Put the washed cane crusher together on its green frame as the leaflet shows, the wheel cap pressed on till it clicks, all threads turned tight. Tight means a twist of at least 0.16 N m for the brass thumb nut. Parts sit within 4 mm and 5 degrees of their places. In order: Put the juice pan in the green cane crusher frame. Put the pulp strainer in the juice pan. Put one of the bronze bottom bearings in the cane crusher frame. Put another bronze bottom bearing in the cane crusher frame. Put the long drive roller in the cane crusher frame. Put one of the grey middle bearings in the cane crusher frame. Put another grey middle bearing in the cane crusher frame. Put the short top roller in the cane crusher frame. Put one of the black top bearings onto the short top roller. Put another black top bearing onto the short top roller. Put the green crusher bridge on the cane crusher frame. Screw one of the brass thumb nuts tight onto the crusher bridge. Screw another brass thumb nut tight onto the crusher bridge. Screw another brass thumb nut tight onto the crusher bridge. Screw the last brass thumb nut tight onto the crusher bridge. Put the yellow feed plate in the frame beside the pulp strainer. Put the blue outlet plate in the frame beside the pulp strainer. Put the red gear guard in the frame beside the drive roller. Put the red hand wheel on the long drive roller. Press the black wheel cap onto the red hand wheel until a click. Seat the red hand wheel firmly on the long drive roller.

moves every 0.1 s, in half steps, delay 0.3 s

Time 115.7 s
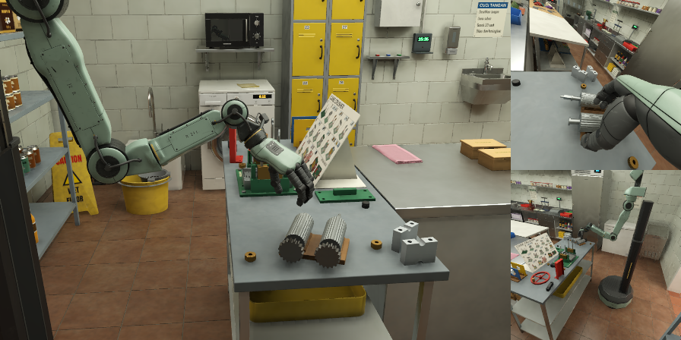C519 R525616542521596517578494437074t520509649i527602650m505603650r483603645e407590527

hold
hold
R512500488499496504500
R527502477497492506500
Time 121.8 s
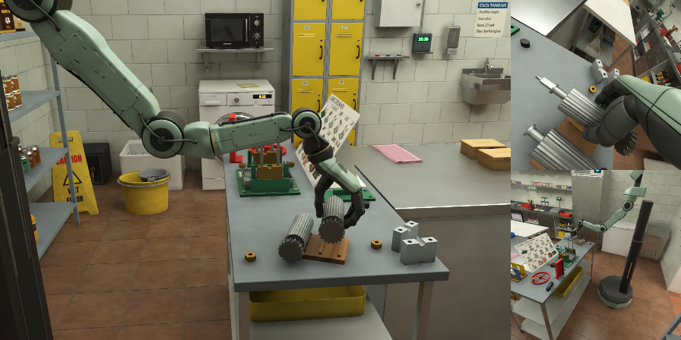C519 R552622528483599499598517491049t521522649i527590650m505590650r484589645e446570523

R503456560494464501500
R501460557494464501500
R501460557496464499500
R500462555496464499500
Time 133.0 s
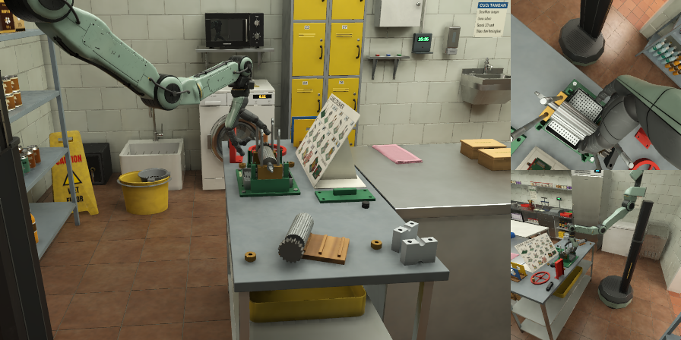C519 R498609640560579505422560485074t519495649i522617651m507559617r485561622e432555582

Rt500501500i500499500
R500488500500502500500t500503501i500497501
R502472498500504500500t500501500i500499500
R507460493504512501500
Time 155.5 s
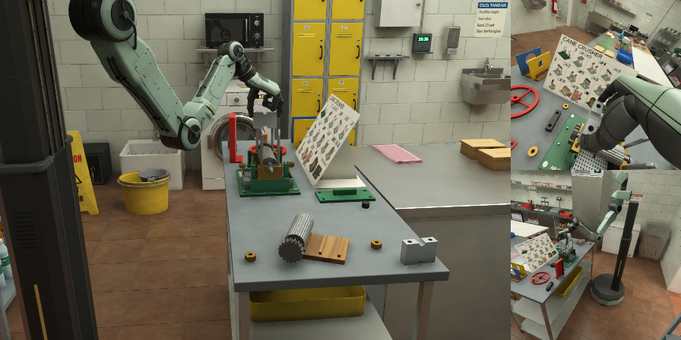C519 R509589658498597525600500509053t520506649i520603650m508554576r487552568e445584576

R498542498
R500542498
R500540500
R500538500
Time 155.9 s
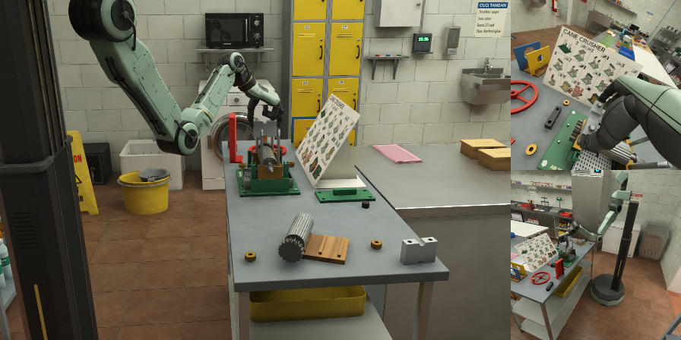C519 R508599658498597524600500509053t519506649i520603650m508554576r487552568e442588572

R500530500
R500522498
R500514498
R500506498
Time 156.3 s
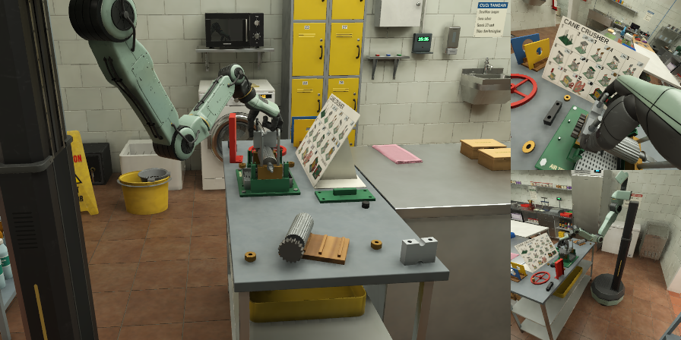C519 R509608658498597524600500509053t519506649i520603650m508554576r487552568e441590569

hold
R500500500
hold
Rt500517500i501483500
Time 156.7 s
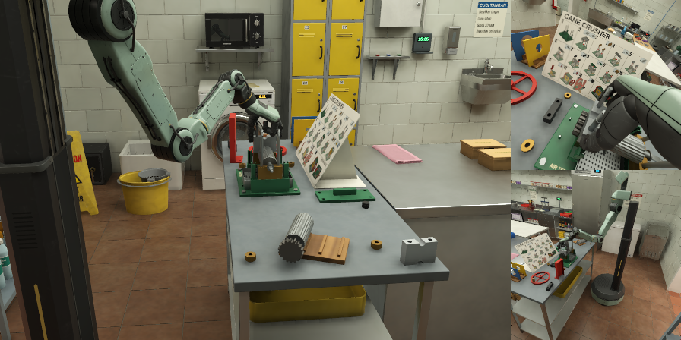C519 R509611658498597525600500509053t520506649i520603650m508554576r487552568e440590568

Rt500506500i500494500
R500498498t500499500i500501500
hold
R500494498t500499500
R501484496i500501500
R501470492t500498500i500503500
R500452488t500494500i500509500m500499504r500499503
R501434482t500490500i500510500m500499507r500499506
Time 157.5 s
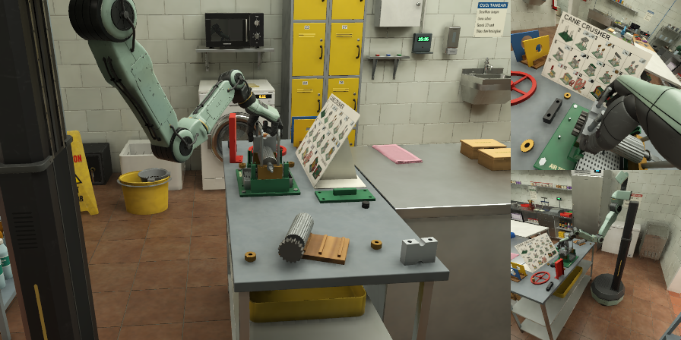C519 R509609658498597525600500509057t519503649i519605650m508554576r487552568e440590569

R502418478t500490500i500510500m500500507r500499506
R505408472t500491499i500509499m500500507r500499506
R516416458498498502500t500494499i500507499m500500506r500498505
R531436443495496503500t500497499m500499505r500498505
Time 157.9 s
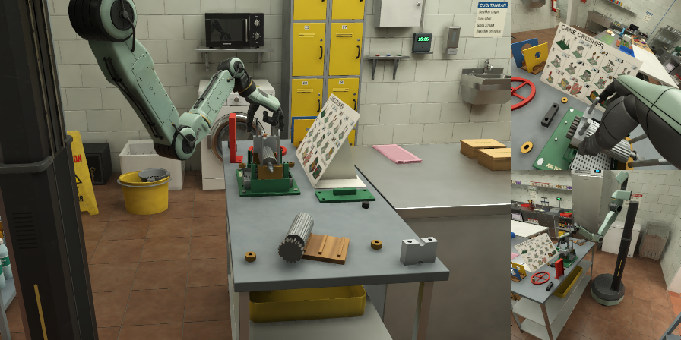C519 R509598655498597525600499509070t519495649i519615650m508553581r487551572e442589570

R546466427493494503500t501500500
R554490417491492504500t500501500
R557502411491492504500m500500501
R557506411491492502500
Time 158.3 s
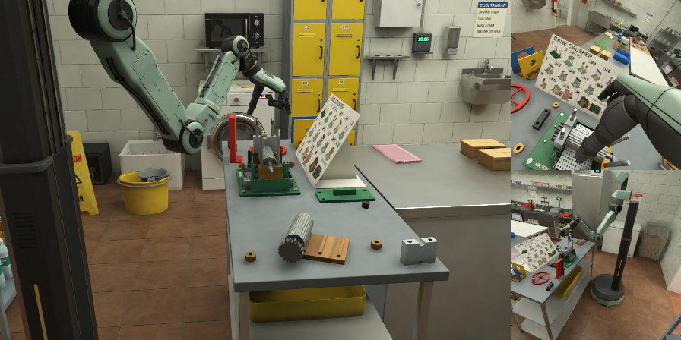C519 R514582644497597524599500511082t519487647i519624649m508552588r487549579e448586572

R557508413491492502500
R557510413491492504500
R557512413493492505500
R557512413493492503500
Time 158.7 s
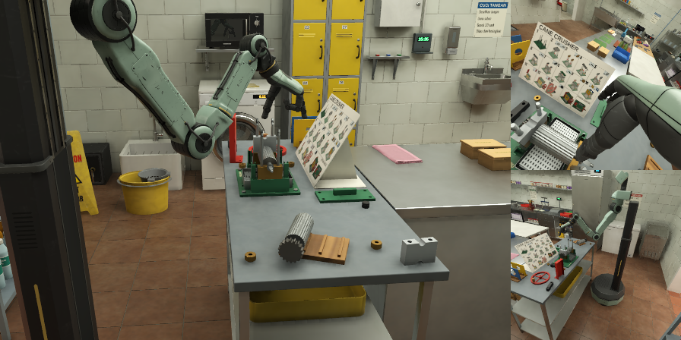C519 R526582625493598517598504517081t519488648i519624649m508552590r487548580e456586565

R557514413493494503500
R555514413495494503500
R555516413497494504500
R557516413497496504500
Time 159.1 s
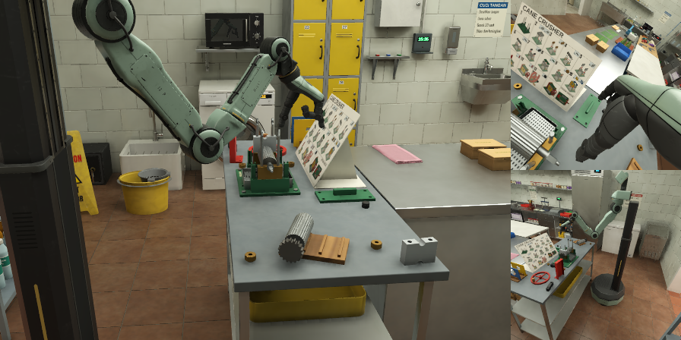C519 R540585603489599511597508523081t519488648i519624649m508552590r487548580e465586554

R557518413498498502500
R555520413500498500500
R555522415500498500500
R555524415
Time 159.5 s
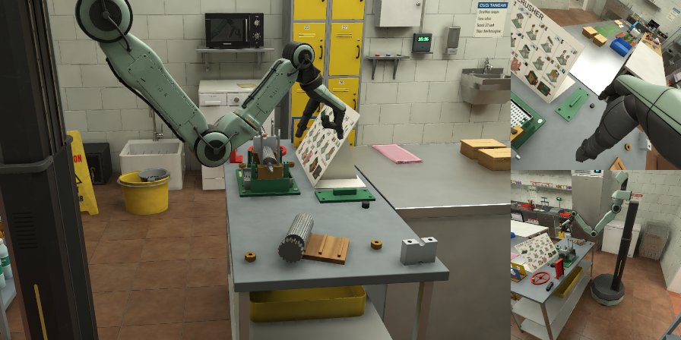C519 R551589586486599508596511527081t519488648i519624649m508552590r487548580e469585546

R555526415502500500500
R555526413
R553528412504502499500
R553530414505504497500
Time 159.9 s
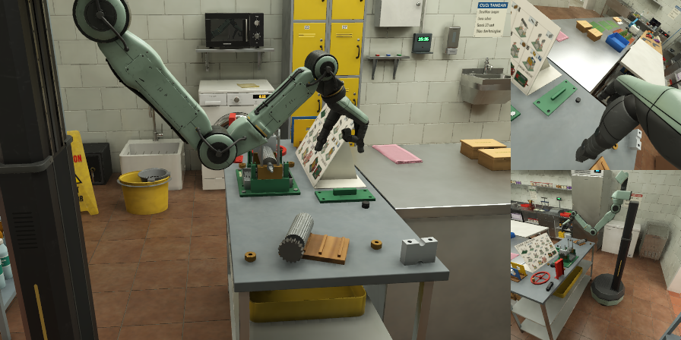C519 R563594567485598508595512528081t519488648i519624649m508552590r487548580e474584537

R553530414505504495500
R553530414505504495500
R551532414507506495500
R553534414507506495500
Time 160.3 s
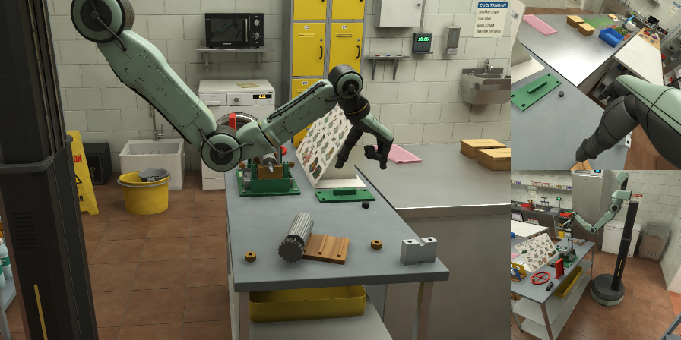C519 R575600548485598512596511527081t519488648i519624649m508552590r487548580e479581527

R552536416507506493500
R550538416505506493500
R548542418505506493500
R550544420505508493500
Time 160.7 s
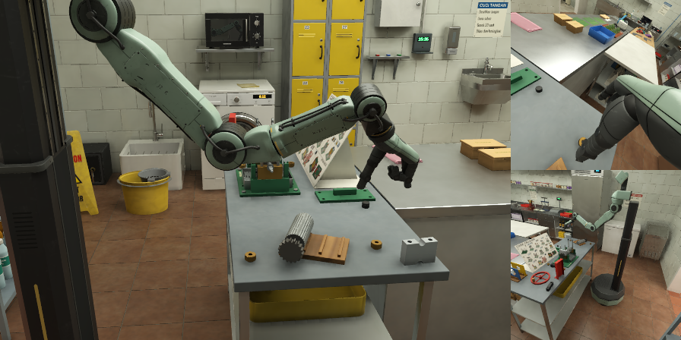C519 R588609527489598519597507524081t519488648i519624649m508552590r487548580e485576515

R544544431505506493500
R535540445503504494500
R523536464501504496500
R514532478499504496500
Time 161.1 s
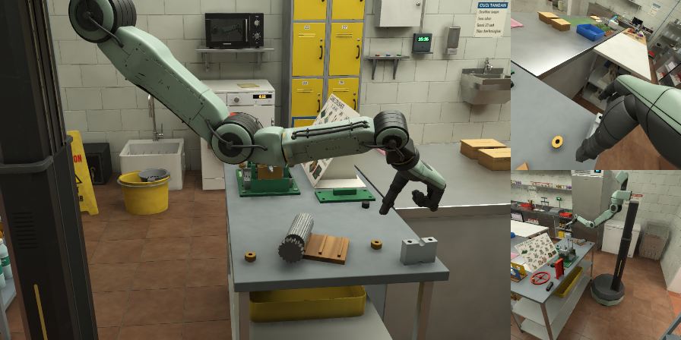C519 R599618510493597524598502521081t519488647i519624649m508552590r487548580e491568506

R508526489
R507516495
R504508499
hold
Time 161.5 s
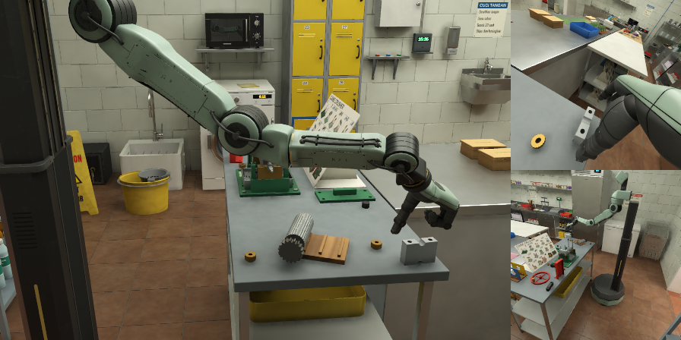C519 R602625504495597525598501519081t519488647i519624649m508552590r487548580e494563502

hold
hold
R498500500
hold
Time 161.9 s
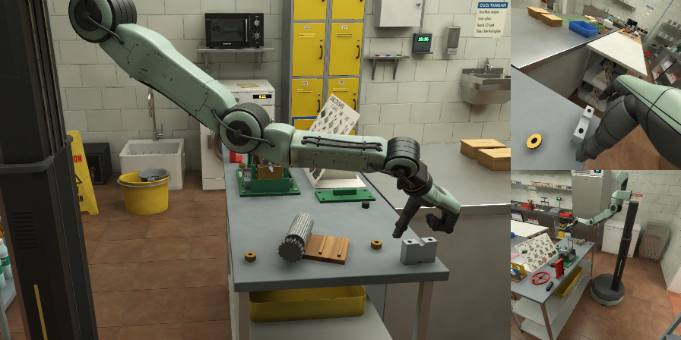C519 R603626503495597524598500518081t519488647i519624649m508552590r487548580e494562502

hold
hold
hold
R502514511t500506501i500495501
R502532521t500509501i500492501
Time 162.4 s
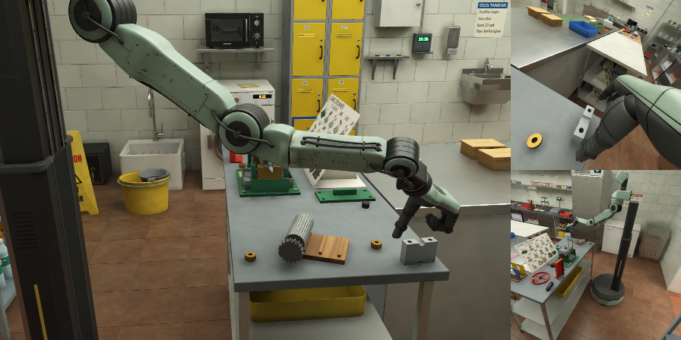C519 R603626503495597524598500518081t519488647i519624649m508552590r487548580e494562502

R501542518502498500500t500508501i500492501
R500542508t500506500i500495500
R500530500t500505500i500495500
R500518500t500505500i500495500
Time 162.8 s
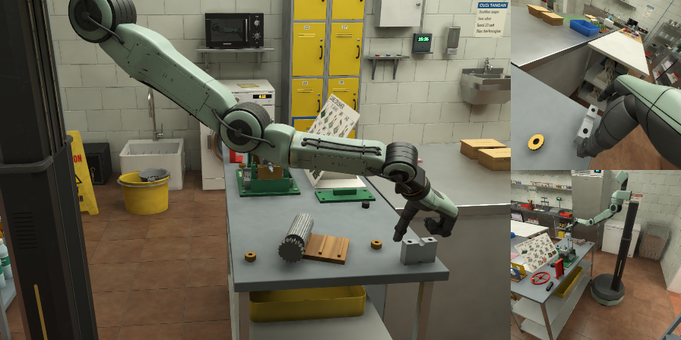C519 R603631506495597524598500519070t519495649i519617650m508552590r487548580e495562503

R500508500t500505500i500495500
Rt500505500i500495500
Rt500505500i500495500
Rt500505500i500495500
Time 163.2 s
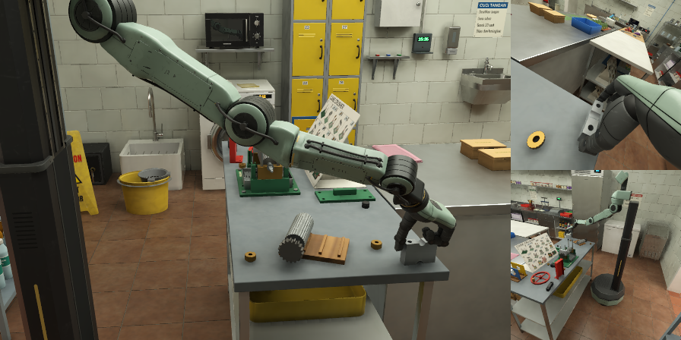C519 R603637506495597525598500519059t519503649i519609650m508552590r487548580e498557502

Rt500503500i500497500
Rt501511500i501490500m500500497r500500498
Rt500519500i501482500m500499496r500500496
Rt501521499i502479499
Rt501523499i502477499m500500496r500500496
Rm500500496r500500497
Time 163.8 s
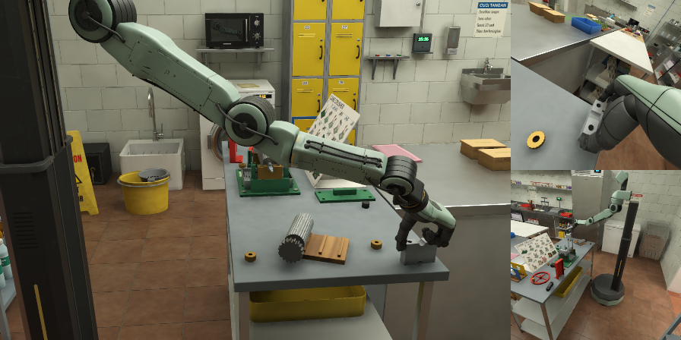C519 R603637506495597525598500519053t520507649i520605650m508552588r487548578e497558502

Rm500500496r500500497
Rm500500496r500501497
R500496500
R500484500m500500496r500501497
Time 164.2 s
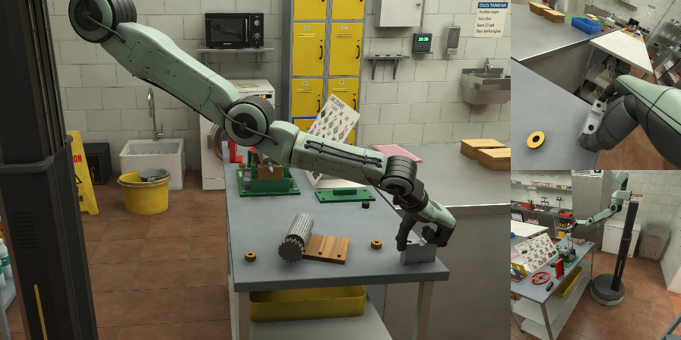C519 R603637506495597525598500519052t520507649i520604650m508552583r487548574e497558502

R500470500
R489462502m500501498r500501497
R477460502
R465466504m500502499r500502498
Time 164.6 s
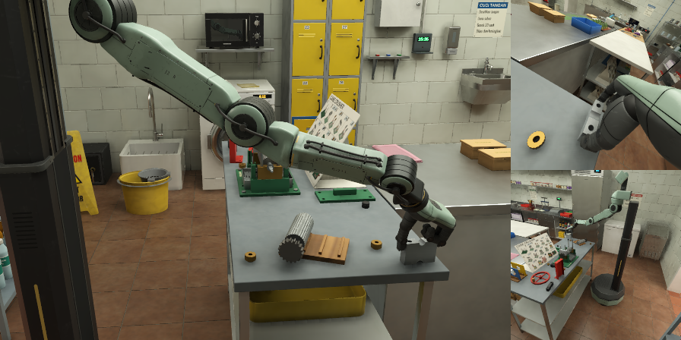C519 R603635506495597525598500519052t519507649i520604650m508552578r487550570e496560503

R450478505500500500500
R442492505
R448494504
R460496505
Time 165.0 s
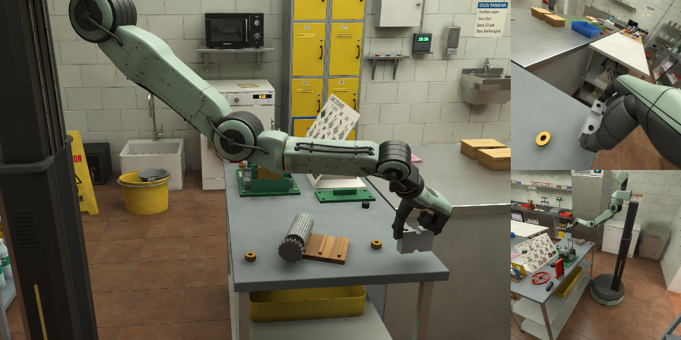C519 R599628507496597525598499519052t519507649i520604650m508553577r487551568e489569504

R473498503
R484500501
hold
hold
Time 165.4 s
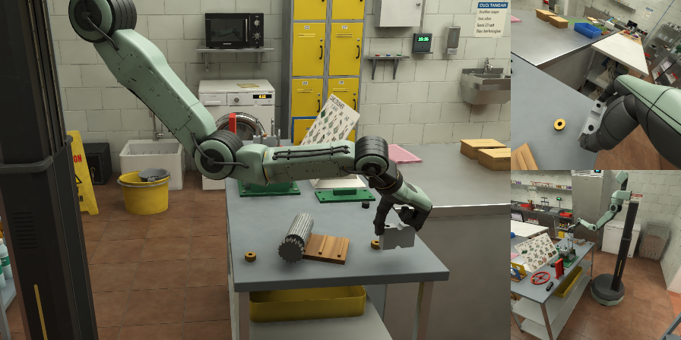C519 R588627508496597524598499519053t519507649i520604650m508554576r487552567e479580506

hold
R500496500
R500488500e500490500
R500474500e500476500
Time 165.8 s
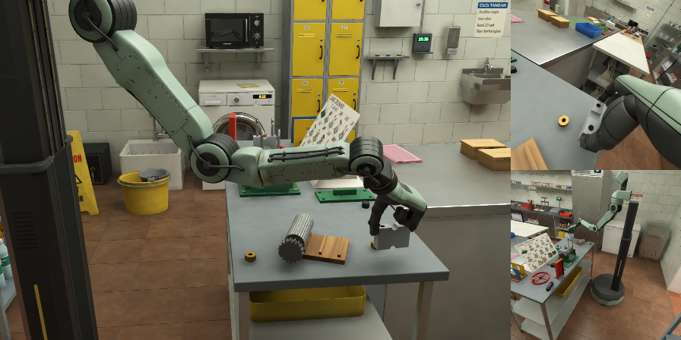C519 R586627508496597525598500519053t519507649i520604650m508554576r487552567e477581507

R500458500e500464500
R498448500e502458500
R498446500e500456500
R498454500e500456500
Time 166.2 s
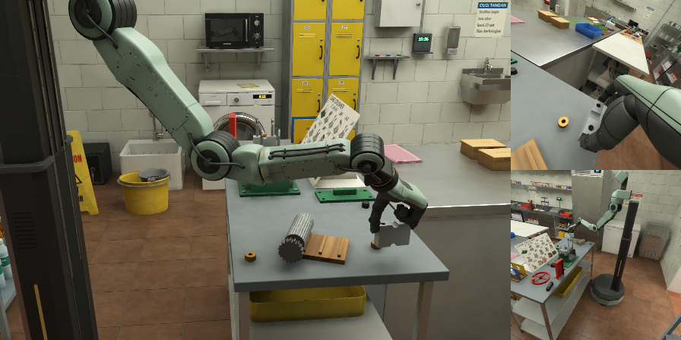C519 R586624508495597525598500519053t519507649i520604650m508554576r487552567e477579507

R500458500e500456500
R500458500e502458500
R500456500e502460500
R498458500e500460500
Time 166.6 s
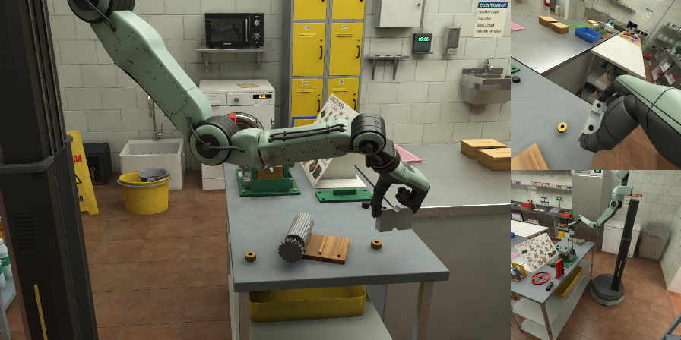C519 R586613508495597525598500519053t519507649i520604650m508554576r487552567e477567507

R498458500e500458500
R500464500e500458500
R500476500e500466500
hold
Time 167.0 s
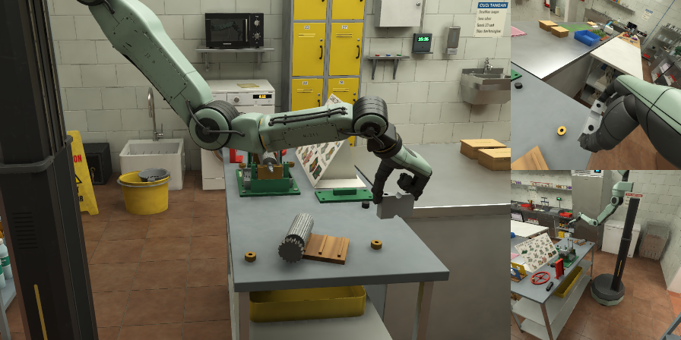C519 R586604508495597525598500519053t519507649i520604650m508554576r487552567e477558507

hold
hold
hold
hold
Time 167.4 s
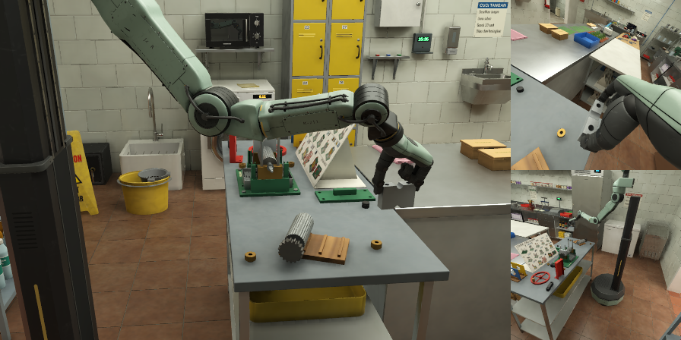C519 R586600508495597525598500519053t519507649i520604650m508554576r487552567e477554507

R491492515
R480488529
R469486547t503523499i501478499
R460484560
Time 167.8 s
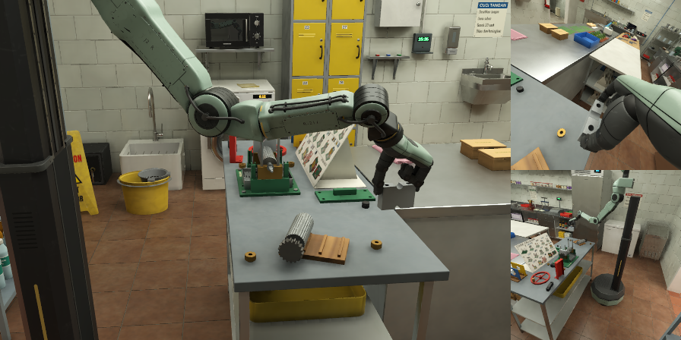C519 R585599509495597525598500519053t519507649i520604650m508554576r487552567e476554507

R449480574500502500500
R443476585
R441476589500502502500
R441476589
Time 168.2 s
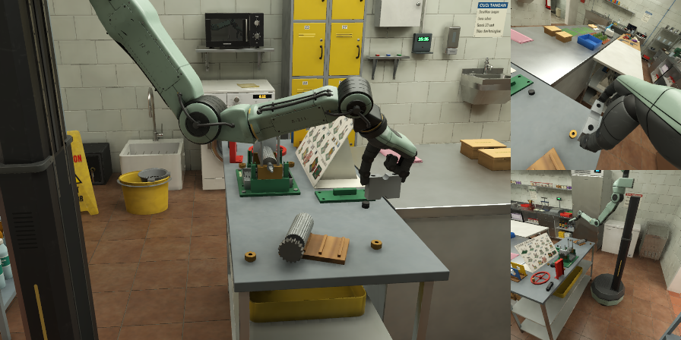C519 R577596521496597524598499518053t520507649i519604650m508554576r487552567e468561514

R440476590502502502500
R440476590
R441476589502502500500t500523499
R441476589
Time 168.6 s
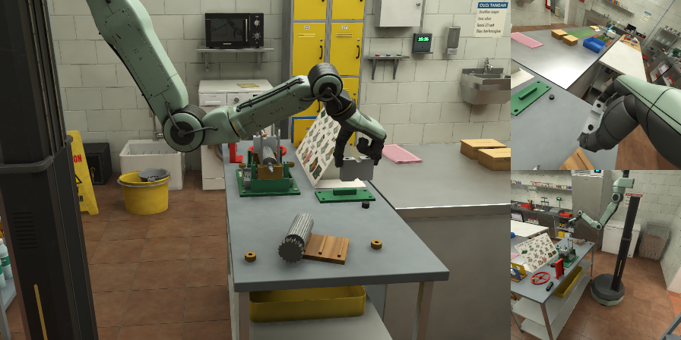C519 R564591541497597524599500516053t521507649i519604650m508554576r487552567e456568522

R440476590500502502500
R441476589
R441476589
R441476589502502500500
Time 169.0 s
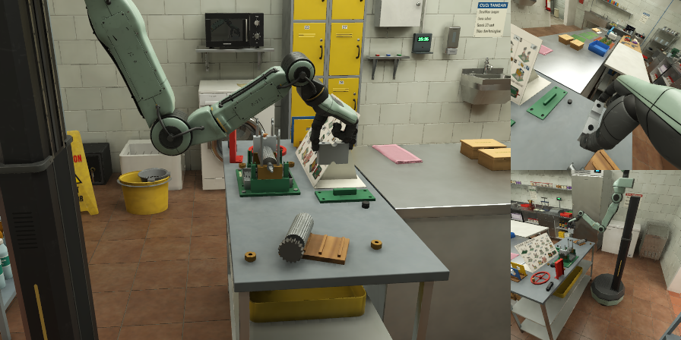C519 R550586561497597524599499514053t520507649i519604650m508554576r487552567e447571528

R443476589
R441476589502502502500
R441476589
R441476589500502500500
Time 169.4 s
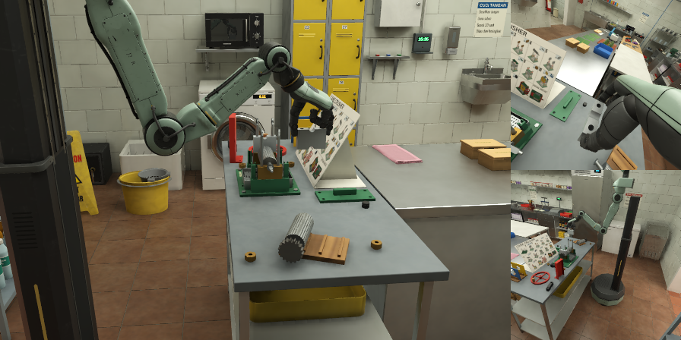C519 R539582578498597524599499512053t520507649i519604650m508554576r487552567e442573532

R441478589
R443480587
R449484578502500502500
R455490565
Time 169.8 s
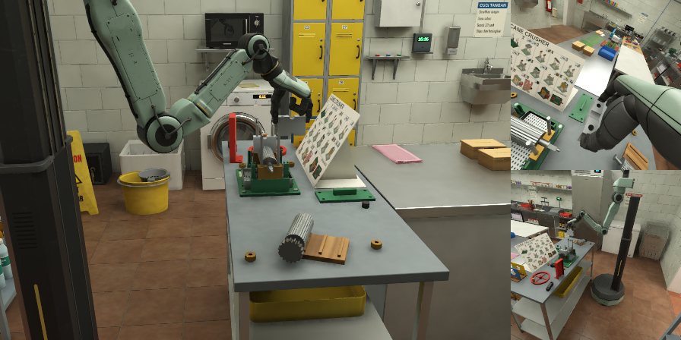C519 R526577598498597524599499510053t520507649i519604650m508554576r487552567e438573538

R466498549
R477504536500500500500t500522499i503477499
R483508523
R490508512
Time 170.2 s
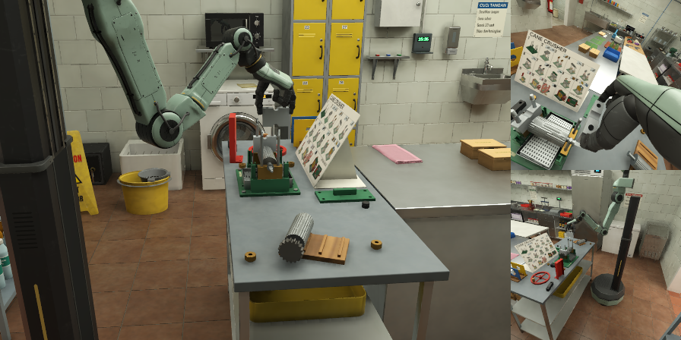C519 R514575615498597524600500510053t520507649i519604650m508554576r487552567e437572546

R495504505
hold
hold
hold
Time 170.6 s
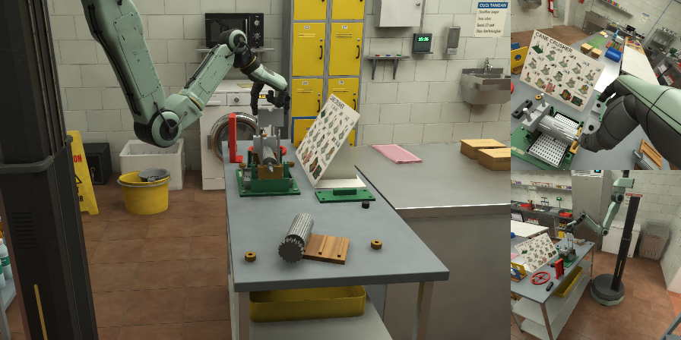C519 R512577618498597524600500510053t519507649i520604650m508554576r487552567e435572546

R500502498502502500500
R501508496504502501500
R501510496
R500510498
R500510500
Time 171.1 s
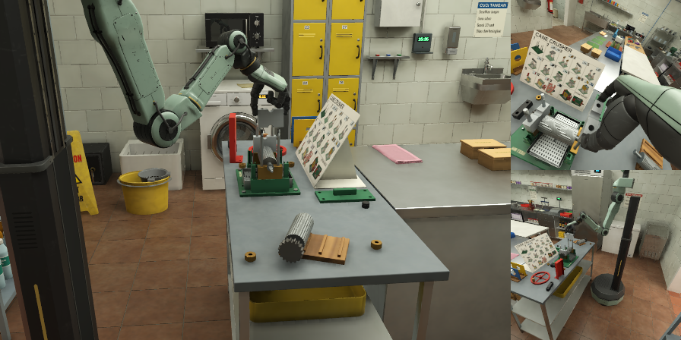C519 R512577618498597525600500509053t519507649i520604650m508554576r487552567e435572546

R498510500
R498508500t502523499
R500508500
R500508500
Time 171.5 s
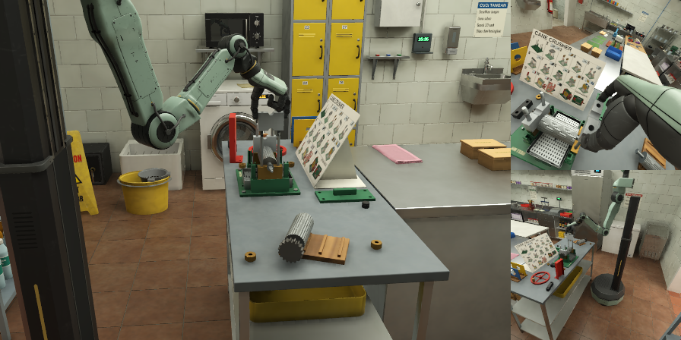C519 R512580618498597526600500509053t519507649i520604650m508554576r487552567e434573544

R500510498
R500510498
R500508500
R500508500
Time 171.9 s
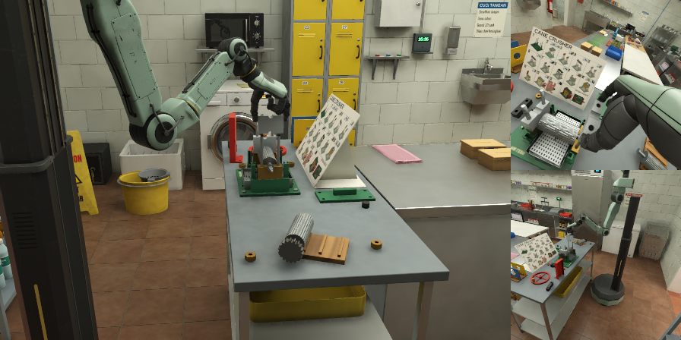C519 R512582618498597526600500509053t519507649i520604650m508554576r487552567e433573544

R498510500
R498510500
R498510500
R500510500
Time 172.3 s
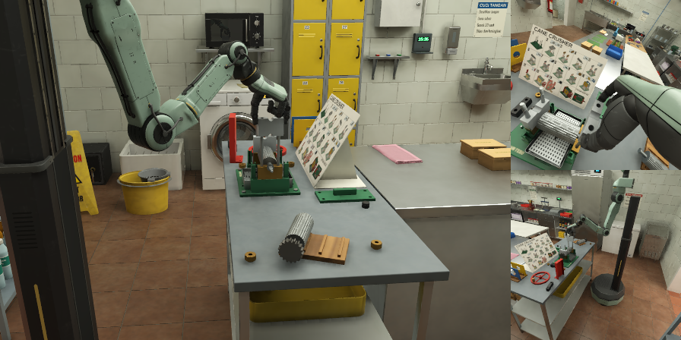C519 R512585618498597526600500509053t519507649i520604650m508554576r487552567e432574542

R500506500
R500502498t503523499i501478499
hold
hold
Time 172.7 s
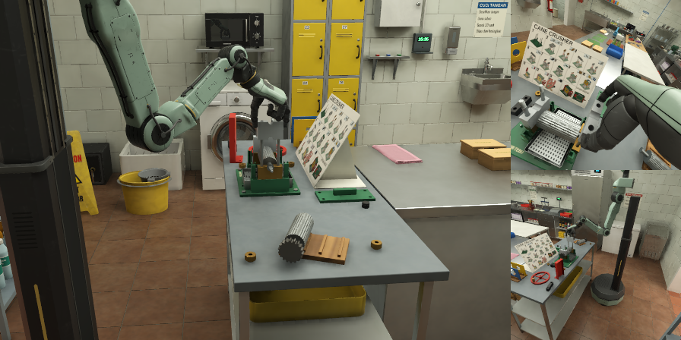C519 R512587618498597526600500509053t519507649i520604650m508554576r487552567e431574542

hold
R500510500
R500524500
R500536500
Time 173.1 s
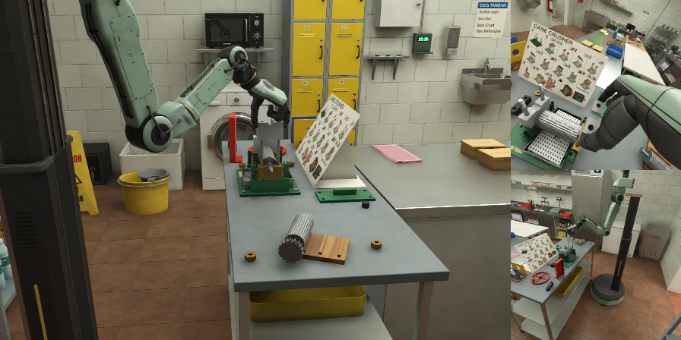C519 R512588618498597526600500509053t520507649i519604650m508554576r487552567e431574541

R498540500
R498544500
R500542500
R500542500
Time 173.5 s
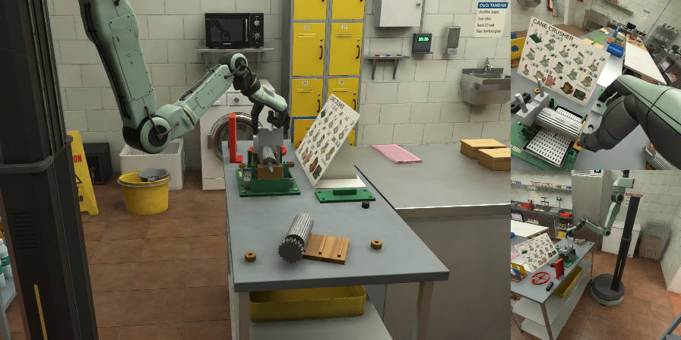C519 R512595618497597526600500509053t520507649i519604650m508554576r487552567e429575539

R500542500
R498538500t501522499
R498530500
R500522500
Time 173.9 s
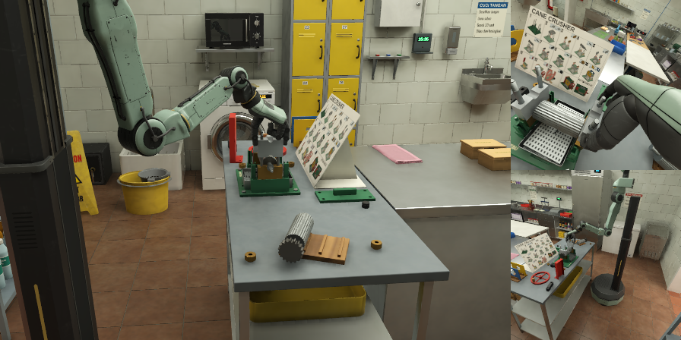C519 R512605618497597526600500509053t520507649i519604650m508554576r487552567e427575537

R500514500
R500506500
hold
hold
